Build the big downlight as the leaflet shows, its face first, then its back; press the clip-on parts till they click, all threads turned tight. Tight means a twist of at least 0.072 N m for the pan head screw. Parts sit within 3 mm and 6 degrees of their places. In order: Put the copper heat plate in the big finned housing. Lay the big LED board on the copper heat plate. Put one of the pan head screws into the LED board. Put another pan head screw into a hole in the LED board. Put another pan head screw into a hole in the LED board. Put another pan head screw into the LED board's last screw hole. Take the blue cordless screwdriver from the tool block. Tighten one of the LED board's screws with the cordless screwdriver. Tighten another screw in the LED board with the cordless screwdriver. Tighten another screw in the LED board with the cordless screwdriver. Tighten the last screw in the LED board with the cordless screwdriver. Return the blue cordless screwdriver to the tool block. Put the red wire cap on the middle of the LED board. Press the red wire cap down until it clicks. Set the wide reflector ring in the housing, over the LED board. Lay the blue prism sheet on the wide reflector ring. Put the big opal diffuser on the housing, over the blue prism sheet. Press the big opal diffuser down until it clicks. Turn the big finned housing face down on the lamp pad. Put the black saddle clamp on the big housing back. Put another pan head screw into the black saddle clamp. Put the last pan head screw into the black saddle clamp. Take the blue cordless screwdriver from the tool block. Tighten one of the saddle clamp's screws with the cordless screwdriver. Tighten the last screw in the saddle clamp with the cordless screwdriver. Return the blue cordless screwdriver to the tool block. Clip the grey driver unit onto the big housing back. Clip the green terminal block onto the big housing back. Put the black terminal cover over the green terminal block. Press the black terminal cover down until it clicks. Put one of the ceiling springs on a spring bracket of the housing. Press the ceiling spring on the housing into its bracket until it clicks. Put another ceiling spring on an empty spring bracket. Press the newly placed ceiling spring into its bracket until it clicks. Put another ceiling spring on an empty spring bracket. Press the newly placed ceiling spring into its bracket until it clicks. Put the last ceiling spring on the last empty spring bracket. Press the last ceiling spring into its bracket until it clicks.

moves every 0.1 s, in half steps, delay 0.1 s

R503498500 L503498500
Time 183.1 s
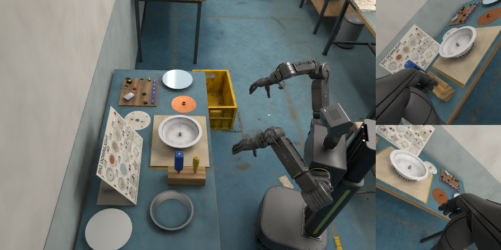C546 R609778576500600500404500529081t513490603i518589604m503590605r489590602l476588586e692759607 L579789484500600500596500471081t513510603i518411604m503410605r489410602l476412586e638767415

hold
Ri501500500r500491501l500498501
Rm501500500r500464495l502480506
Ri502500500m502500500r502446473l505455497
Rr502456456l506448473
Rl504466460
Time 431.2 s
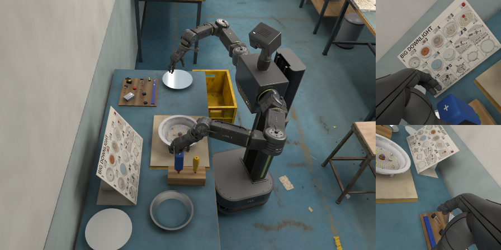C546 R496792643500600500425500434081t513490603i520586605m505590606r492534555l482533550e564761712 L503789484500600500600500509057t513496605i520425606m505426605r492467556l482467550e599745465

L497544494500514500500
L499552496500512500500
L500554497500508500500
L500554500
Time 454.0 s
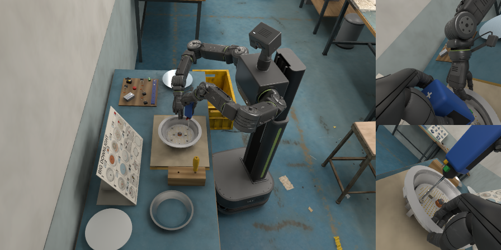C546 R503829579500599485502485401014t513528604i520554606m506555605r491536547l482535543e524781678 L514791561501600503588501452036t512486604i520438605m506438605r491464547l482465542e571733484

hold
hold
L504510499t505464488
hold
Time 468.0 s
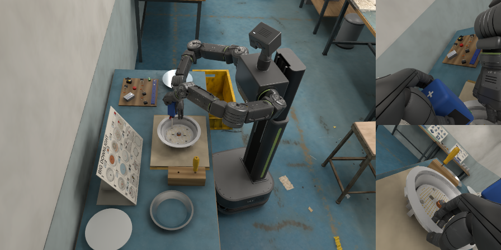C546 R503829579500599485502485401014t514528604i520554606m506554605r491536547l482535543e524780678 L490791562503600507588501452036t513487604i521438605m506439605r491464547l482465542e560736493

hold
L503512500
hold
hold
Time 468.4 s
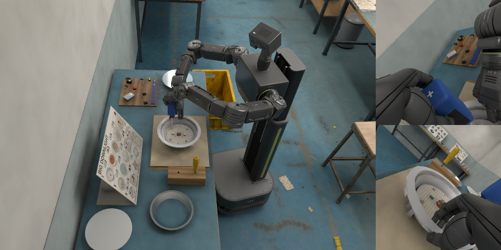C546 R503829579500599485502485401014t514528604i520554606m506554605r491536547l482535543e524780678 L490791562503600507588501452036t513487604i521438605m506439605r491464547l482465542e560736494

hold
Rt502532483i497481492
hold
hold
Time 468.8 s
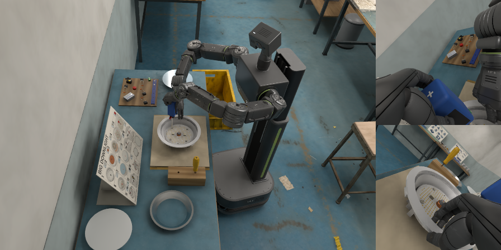C546 R503829579500599485502485401014t514528604i520554606m506554605r491536547l482535543e524780678 L490791562503600507588501452036t513487604i521438605m506439605r491464547l482465542e560736494

hold
L503512500
hold
hold
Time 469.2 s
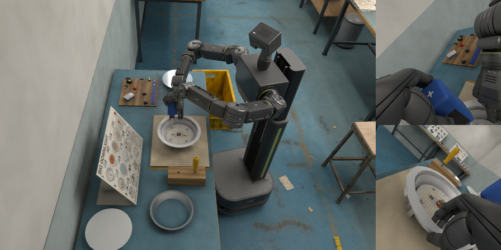C546 R503829579500599485502485401014t514528604i521554606m506554605r491536547l482535543e524780678 L490791562503600507588501452036t513487604i521438605m506439605r491464547l482465542e560736494

hold
hold
hold
hold
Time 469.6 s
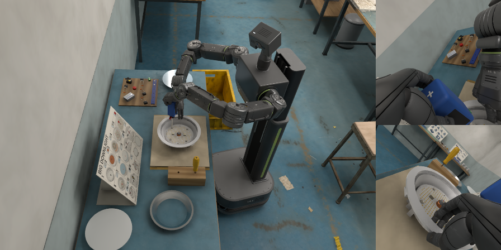C546 R503829579500599485502485401014t514528604i521554606m506554605r491536547l482535543e524780678 L490791562503600507588501452036t513487604i521438605m506439605r491464547l482465542e560736494

hold
L503512500
hold
hold
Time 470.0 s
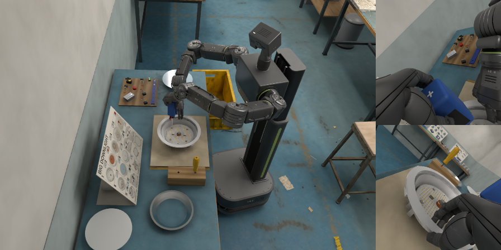C546 R503829579500599485502485401014t514528604i521554606m506554605r491536547l482535543e524780678 L490791562503600507588501452036t513487604i521438605m506439605r491464547l482465542e560737494

hold
hold
hold
L504510499
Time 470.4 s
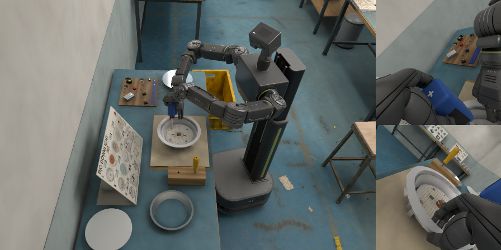C546 R503829579500599485502485401014t514528604i521554606m506554605r491536547l482535543e524780678 L490792562503600507588501452036t516487604i521438605m505439604r491464547l482465542e560737494

hold
L503512500t496464488m500513496
hold
Lt489463487m500510497
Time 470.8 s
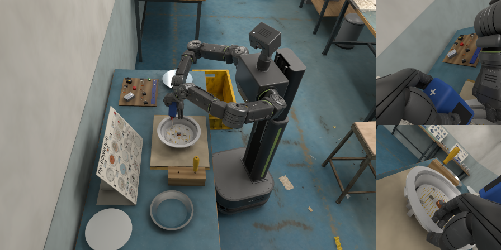C546 R503829579500599485502485401014t514528604i521554606m506554605r491536547l482535543e524780678 L491792562503600507588501453035t525488604i519438605m505443604r491464547l482465542e560736493

L501510501t486463487m500509497
Lt484463487
Lt483463487
Lt482463487
L504504501t481463486m501509497
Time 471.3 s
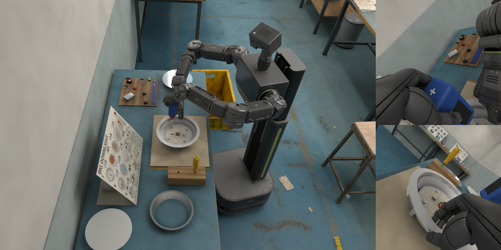C546 R503829578500599485501485401014t515528604i521555606m506554605r491536547l482535543e524781678 L490792562502600507589502454035t525487604i518437605m505443604r491464547l482465542e560736493

L504502501500494497500
L504502501499480499500
L504502501499468499500
L504502501499462499500
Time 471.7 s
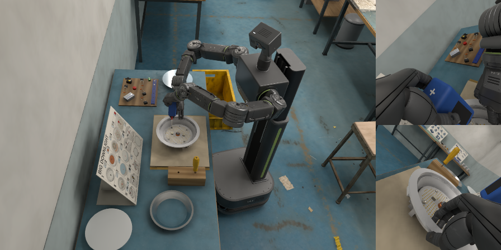C546 R503829579500599485501485401014t515528604i521555606m506554605r491536547l482535543e524781678 L490792562502600507592501462035t521487604i519437605m505441604r491464547l482465542e560734495

L503502500499460499500t485463486m500512496e497474523
L503502500500460500500
L504502499500458500500t489464487i500518496m500514496
L504502499500458500500
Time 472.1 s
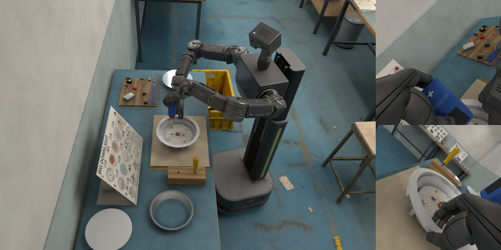C546 R503829579500599485501485401014t515528604i521555606m506554605r491536547l482535543e524780678 L491792562500600508599501486036t512486604i520437605m506438605r491464547l482465542e560729499

L504502499499458499500e492480534
L504502499499458499500t495466488i498517496m499517494
L504500499499462499500
L503500500497468500500t501466489i497515496
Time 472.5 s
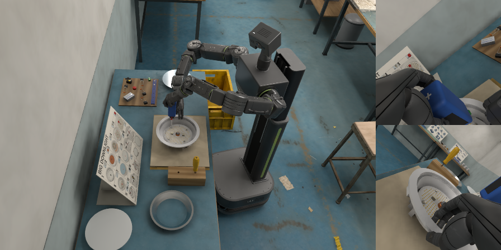C546 R503829579500599485501485401014t515528604i521555606m506554605r491536547l482535543e524781678 L491792562498600508599501512035t504486604i523439605m508437605r491464547l482465542e559726504

L503498500497470500500
L503496500497472500500t506465489
L504494499499476499500
L504492499497482500500t508465489m496517494
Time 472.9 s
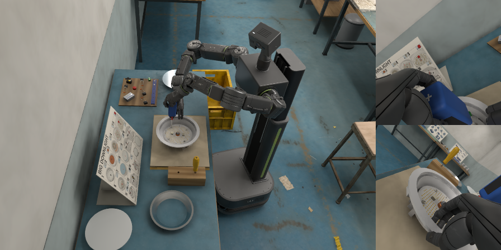C546 R503829579500599485501485401014t515528604i521554606m506554605r491536547l482535543e524781678 L491792562497600507596501529035t504486604i523440605m509438605r491464547l482465542e558725508

L504492499497488500500
L504492499496494499500t509465488
hold
Lt510464488i497515496m497518493
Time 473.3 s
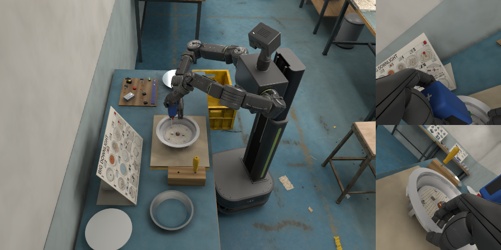C546 R503829579500599485501485401014t515528604i520554606m506554605r491536547l482535543e524781678 L491791562497600506593501536035t506486604i522439605m508437605r491464547l482465542e558724509

hold
Lt510464488
L503494500500502500500
L503484494501506501500
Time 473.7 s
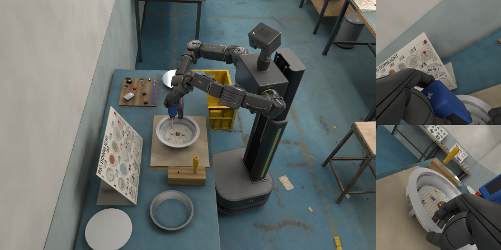C546 R503829579500599485501485401014t515528604i520554606m506554605r491536547l482535543e524781678 L491791562497600505593501536036t509487604i522439605m506438605r491464547l482465542e557724509

L501476487501512501500t508464487i497517495
L501478476501524501500e518500465
L500486469500534500500e521508453
L500492463501540499500e524514445
